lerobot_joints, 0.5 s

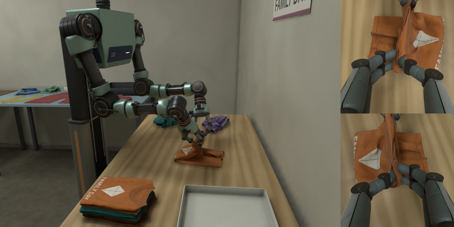R joints 8 -8 88 24 -84 3, 503 -62 103, 18 53 -82, 98 -10 15, 0, tips 0 -7 142, 12 9 145, -12 10 145. L joints 8 -8 88 24 -84 4, 507 63 103, 19 -52 -83, -98 -10 -16, 1, tips 0 8 143, 12 -9 146, -12 -11 146. Torso joints 856. Base. Camera 769 -1148 565, -32 91 -28, 95 32 -3
{"right_j1.pos": 7.7, "right_j2.pos": -8.1, "right_j3.pos": 88.1, "right_j4.pos": 24.4, "right_j5.pos": -84.1, "right_j6.pos": 3.4, "right_grip.pos": 0, "right_thumb_x.pos": 0.0, "right_thumb_y.pos": -7.1, "right_thumb_z.pos": 142.5, "right_index_x.pos": 11.5, "right_index_y.pos": 8.5, "right_index_z.pos": 144.6, "right_middle_x.pos": -11.5, "right_middle_y.pos": 9.7, "right_middle_z.pos": 145.1, "left_j1.pos": 8.3, "left_j2.pos": -8.2, "left_j3.pos": 87.6, "left_j4.pos": 23.6, "left_j5.pos": -84.0, "left_j6.pos": 3.7, "left_grip.pos": 0, "left_thumb_x.pos": 0.0, "left_thumb_y.pos": 7.8, "left_thumb_z.pos": 143.3, "left_index_x.pos": 11.5, "left_index_y.pos": -9.0, "left_index_z.pos": 145.7, "left_middle_x.pos": -11.5, "left_middle_y.pos": -10.6, "left_middle_z.pos": 145.9, "t1.pos": 855.6, "forward.pos": 0.0, "left.pos": 0.0, "turn_left.pos": 0.0}

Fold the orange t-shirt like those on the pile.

{"right_j1.pos": 14.3, "right_j2.pos": -8.4, "right_j3.pos": 79.1, "right_j4.pos": 21.4, "right_j5.pos": -86.2, "right_j6.pos": 3.2, "right_grip.pos": 0, "right_thumb_x.pos": 0.0, "right_thumb_y.pos": 10.0, "right_thumb_z.pos": 133.1, "right_index_x.pos": 11.5, "right_index_y.pos": -5.1, "right_index_z.pos": 138.4, "right_middle_x.pos": -11.5, "right_middle_y.pos": -6.2, "right_middle_z.pos": 137.2, "left_j1.pos": 15.0, "left_j2.pos": -8.5, "left_j3.pos": 78.1, "left_j4.pos": 20.8, "left_j5.pos": -86.0, "left_j6.pos": 3.3, "left_grip.pos": 0, "left_thumb_x.pos": 0.0, "left_thumb_y.pos": 0.9, "left_thumb_z.pos": 140.3, "left_index_x.pos": 11.5, "left_index_y.pos": -3.6, "left_index_z.pos": 142.9, "left_middle_x.pos": -11.5, "left_middle_y.pos": -2.7, "left_middle_z.pos": 142.8, "t1.pos": 855.7, "forward.pos": -0.1, "left.pos": 0.0, "turn_left.pos": 0.0}
